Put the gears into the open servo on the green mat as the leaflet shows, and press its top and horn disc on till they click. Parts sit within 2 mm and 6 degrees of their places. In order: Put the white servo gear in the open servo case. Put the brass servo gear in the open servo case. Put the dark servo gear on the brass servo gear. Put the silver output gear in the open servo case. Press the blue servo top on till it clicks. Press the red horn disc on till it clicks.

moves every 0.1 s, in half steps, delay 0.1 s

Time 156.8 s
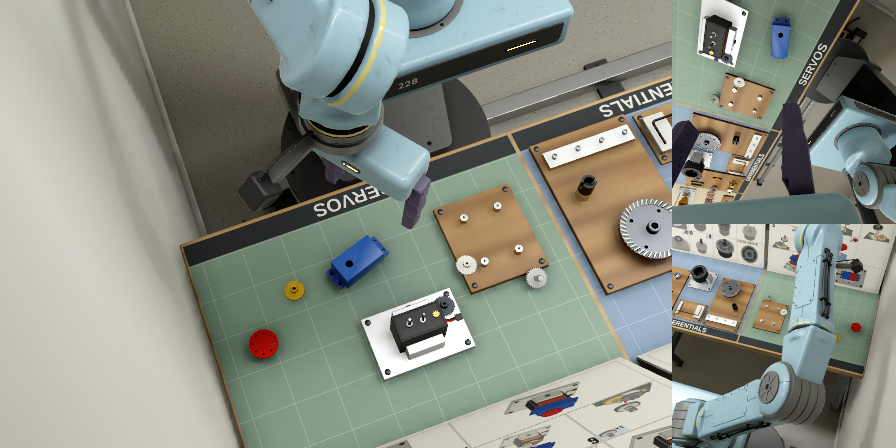C565 R491681344496600499418497557072e459638417

hold
R504496501
R513488505500500500460
R533494512496500503460
R553512520493502506463
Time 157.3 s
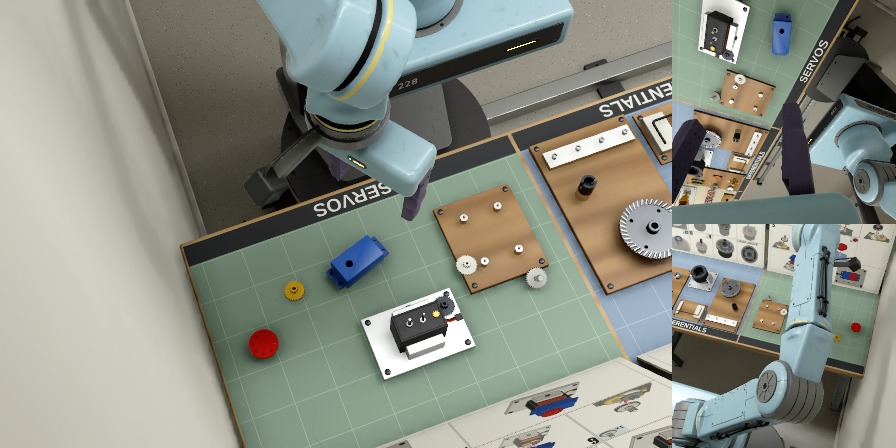C565 R496680345495600497418497557046e461637418

R569530527487502507500e502498502
R577544527484504509500e501502496
R579556525482504512500e509502486
R576564523480504512500e516500478
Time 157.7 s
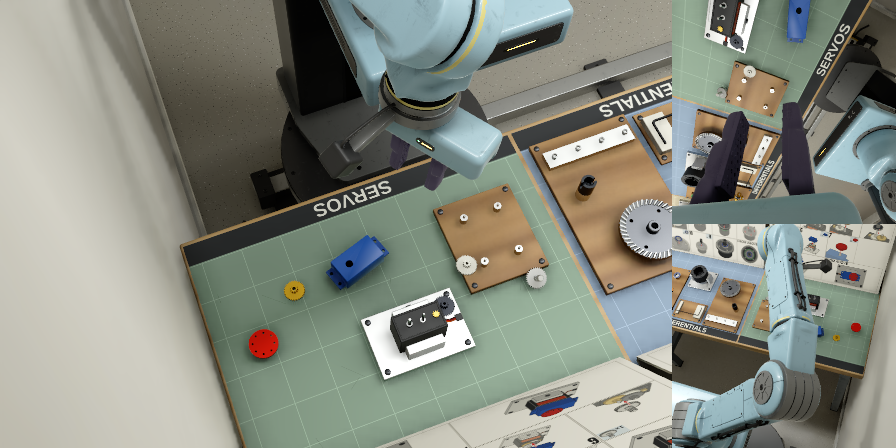C565 R511689350488598488420498560028e463637417

R569572519480504510500e522502469
R562580512480504510500e528506458
R552590506480504512500e534512448
R541592500482504512500e539518443
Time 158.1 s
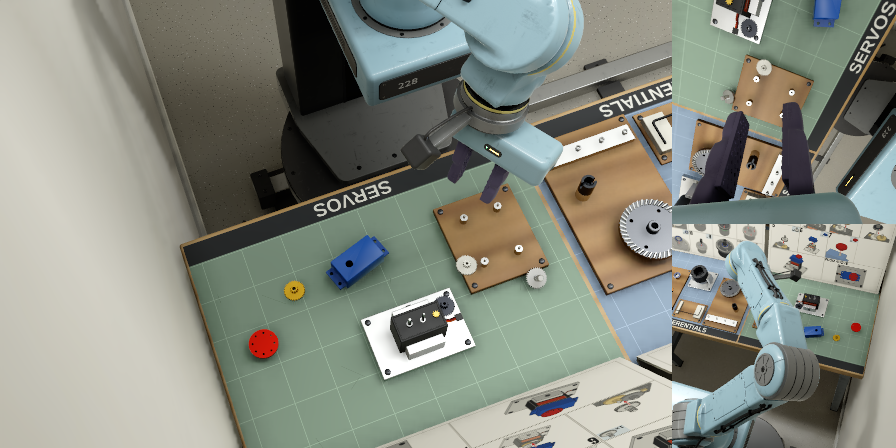C565 R524706353478594474422499563028e469638408

R527592491482502512500e537524440
R509588484484502509500e529530443
R498576482489502506500e519530453
R493554483495502503500e508526468
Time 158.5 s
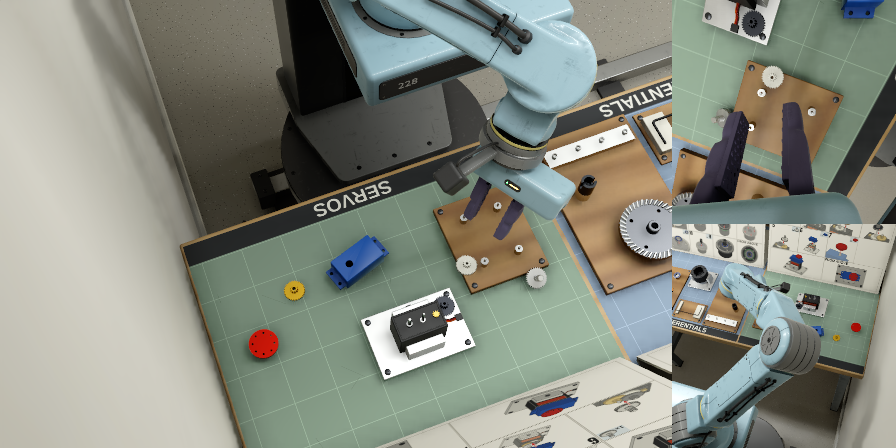C565 R527727350470588464423500564028e475644396

R491534487e500520480
R494522491498500500500e497514486
R497512495e496510493
R497506496
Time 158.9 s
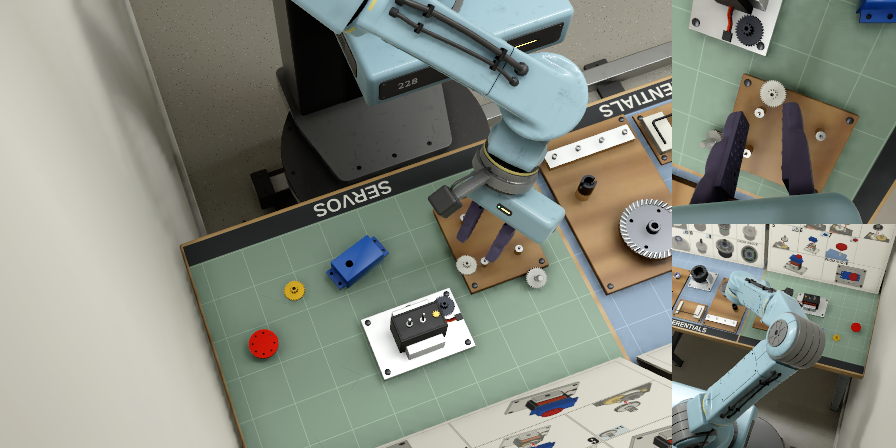C565 R526731348469588463424500564028e475647392

R498504498
hold
hold
R498502500
R493514495
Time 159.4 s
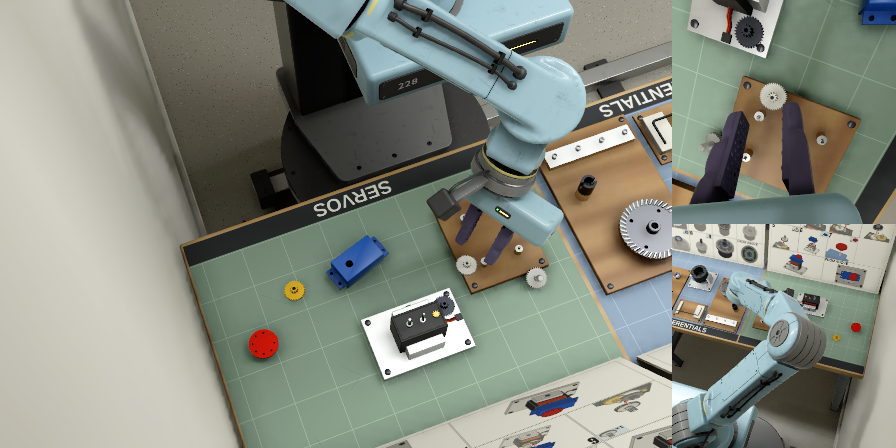C565 R526732348469588463424500564028e475648392

R490526492
R490528490
R492524491
R494516493
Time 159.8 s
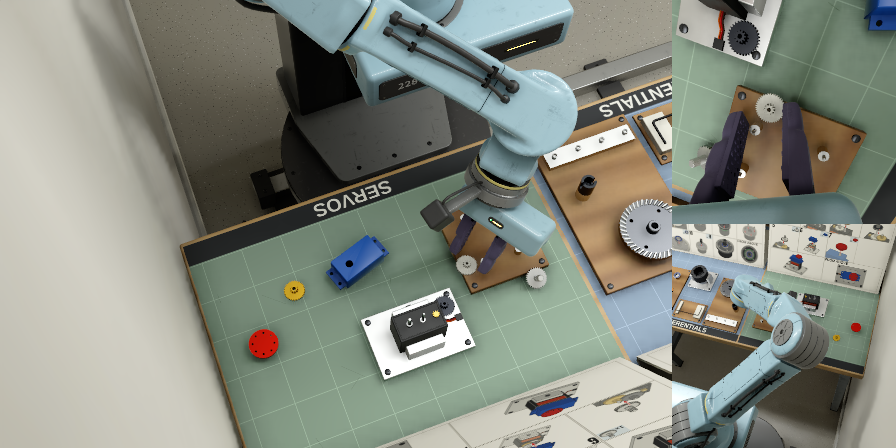C565 R524736346469588463424500564028e474651389

R499510494
R499506496
hold
hold
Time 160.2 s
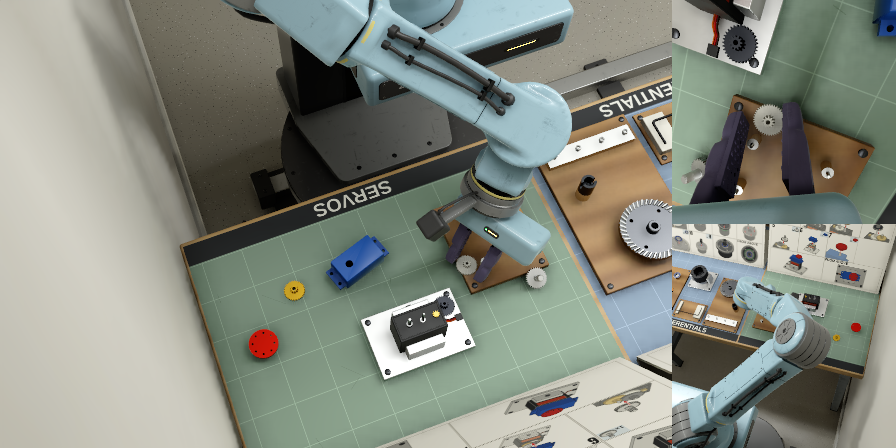C565 R523739345469588463424500564028e474652388

R500500500500500500471
hold
hold
hold
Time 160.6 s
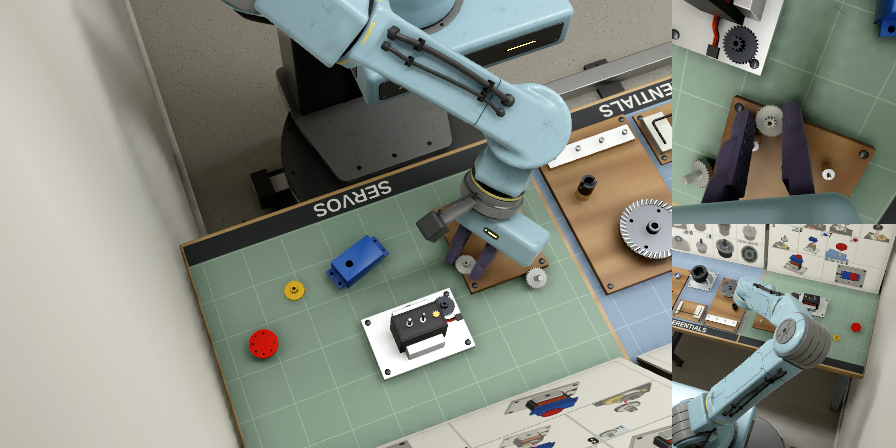C565 R523739345469588463424500564022e474652388

R500498500
R498486498
R497470495e495486515
R489450486500504500500e493480524
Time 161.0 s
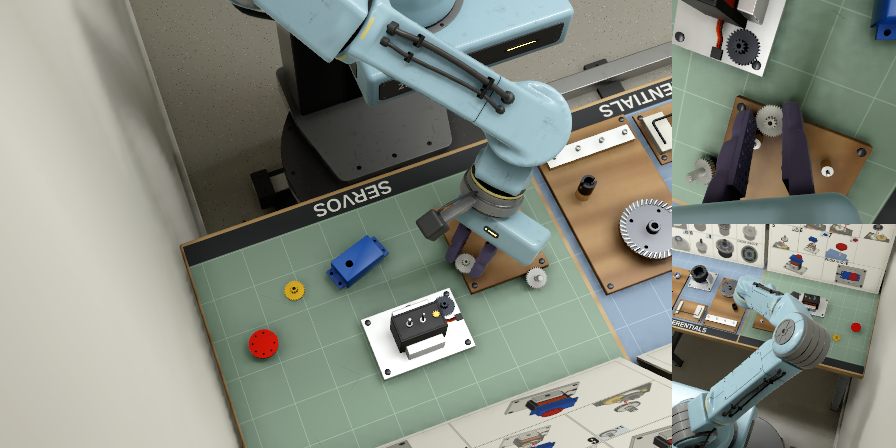C565 R523734344469588463424500565022e474650390

R478440474502508500500e494474530
R467438456500508500500e493476528
R460446443500508500500e493486518
R457460441500508500500e493496507
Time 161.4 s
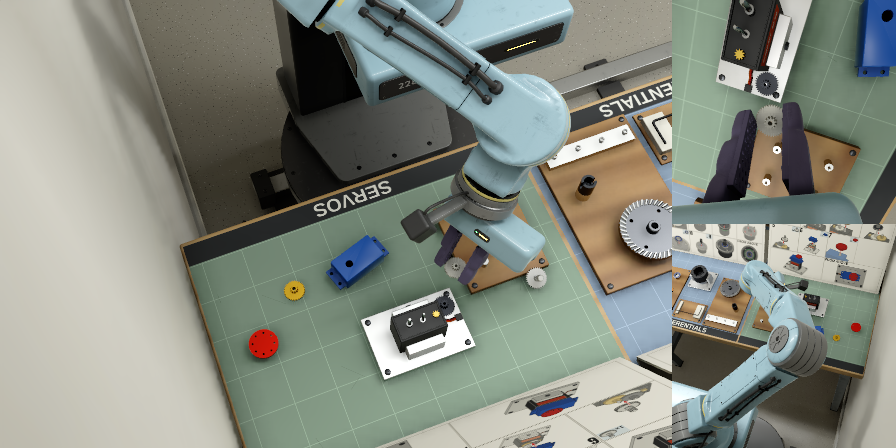C565 R516723336468588466427500569022e472645396

R460474445500508500500e496504501
R469490459e497508495
R480500471e496508493
R489508484e498508492
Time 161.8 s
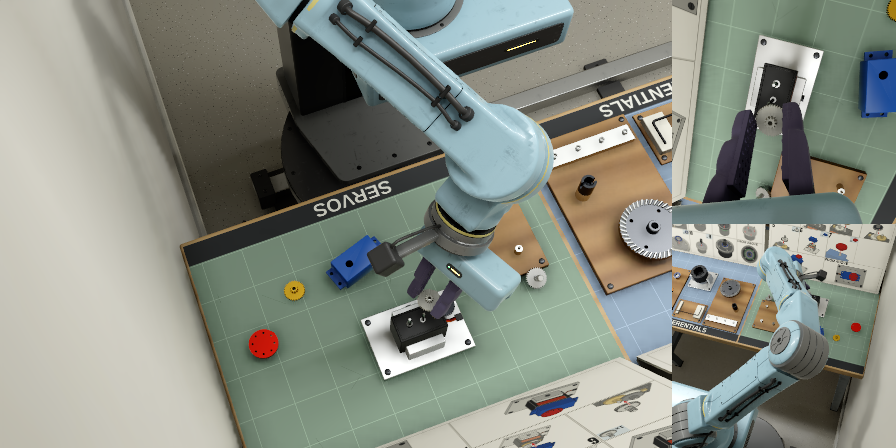C565 R509720326466588467430500571022e471647395

R496510493e499508494
R500508498
R500506500500502500500
hold
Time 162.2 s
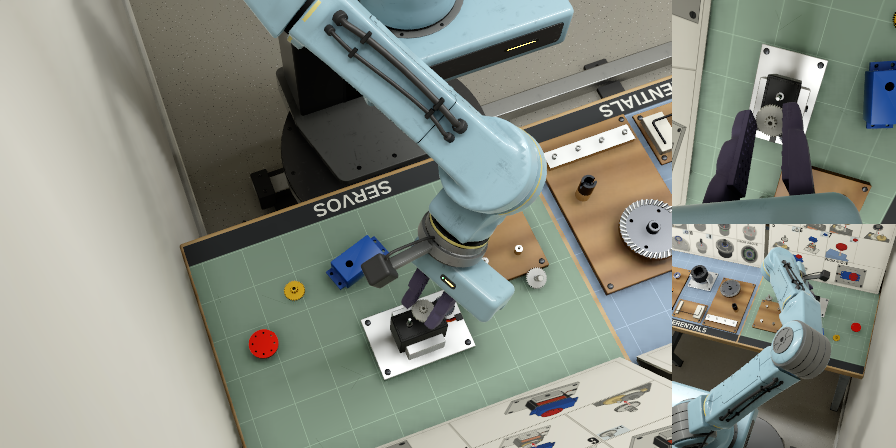C565 R509721326466588467430500572022e471648394

hold
hold
R500506500498500500500
R500510500
R500510500
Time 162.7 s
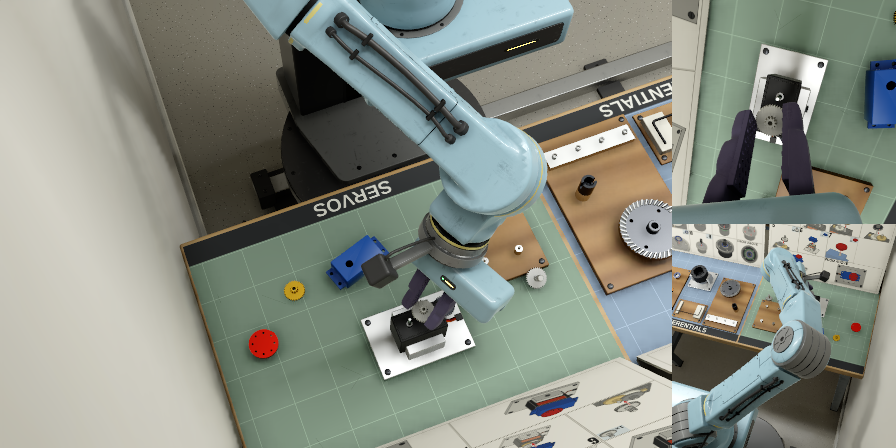C565 R509722326466588466430501572022e471648394

R500508500
R500508500
R500514500
R498514500
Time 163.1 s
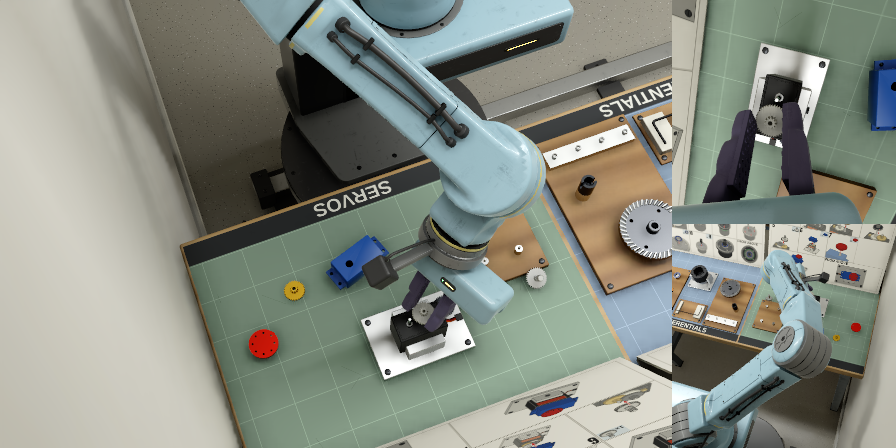C565 R509724325466588466430501572022e471649393

R498512500
R500512500
R500512500
R498508500
